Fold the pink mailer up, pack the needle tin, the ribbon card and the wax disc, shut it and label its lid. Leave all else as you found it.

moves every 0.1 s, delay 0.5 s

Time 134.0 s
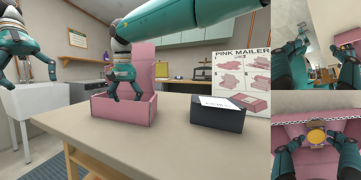C510 R493529336502599516406496535060t500461645i512537646m488538646e542472271 L427506319538591482568486572077t500548645i512454647m488453646e378435263 E526510

R534492465
R541500469
R547501475499500499500
R550500479
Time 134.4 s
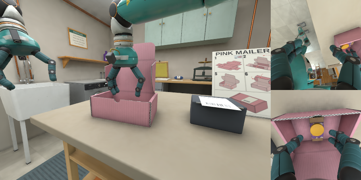C510 R496513331502599517406496535071t500455645i512544646m488543646e551464271 L427506319538591482568486572077t500548645i512454647m488453646e378435263 E526510

R550499481
R550497479501496500500
R548494476505490501500
R546491474508485502500
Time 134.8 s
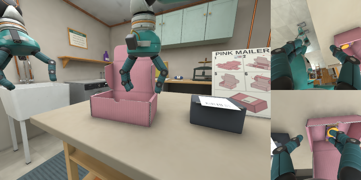C510 R514511318503599517406496534071t500455645i512544646m488543646e575464268 L427506319538591482568486572077t500548645i512454647m488453646e378435263 E526510

R546490472511481502500
R545489472512479502500
R545488472512478502500
R546488472512478502500
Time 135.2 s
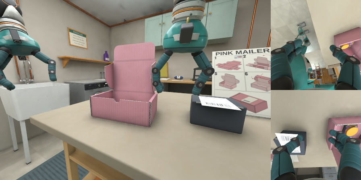C510 R536509308500598521404495527071t500455645i512544646m488543646e598466257 L427506319538591482568486572077t500548645i512454647m488453646e378435262 E526510

R546489472512478502500
R545489472513478502500
R545489473513478502500
R543489474512479502500
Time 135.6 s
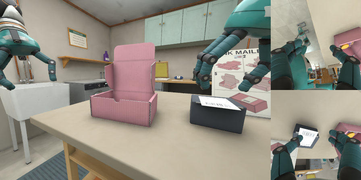C510 R555504296488592536401489495071t500455645i512544646m488543646e622468232 L427506319538591482568486572077t500548645i512454647m488453646e378435263 E526510

R540490476511480501500e495474433
R538490478511481501500
R537490479511482502500
R535491480510482502500
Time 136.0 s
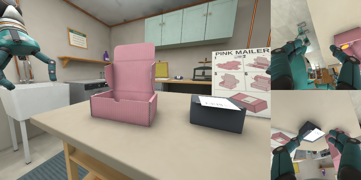C510 R575499284470583547409490461071t500455645i512544646m488543646e633466196 L427506319538591482568486572077t500548645i512454647m488453646e378435263 E526510

R523493487507487501500
R508497495503495500500
R500500499
hold
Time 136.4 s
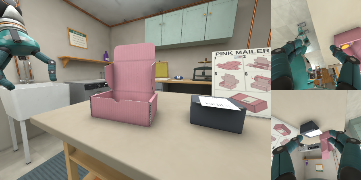C510 R592495274455574549424496436071t500455645i512544646m488543646e629453171 L427506319538591482568486572077t500548645i512454647m488453646e378435263 E526510

hold
hold
B500501503
B501503513
